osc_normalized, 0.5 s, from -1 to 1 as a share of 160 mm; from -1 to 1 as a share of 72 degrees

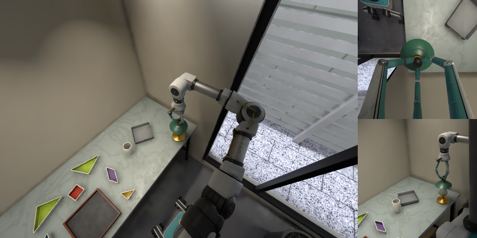R 499 -440 217, 0 0 -100, 93 -38 0, 21, tips 0 -17 198, 14 8 199, -15 9 199. Base. Camera 130 -64 975, 41 -42 -81, -72 -70 0

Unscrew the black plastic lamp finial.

[-0.001, 0.000, 0.002, 0.001, 0.001, -0.472, 0.70, 0.000, -0.104, 0.027, 0.138, 0.087, 0.054, -0.144, 0.061, 0.048, 0.000, 0.000, 0.000]
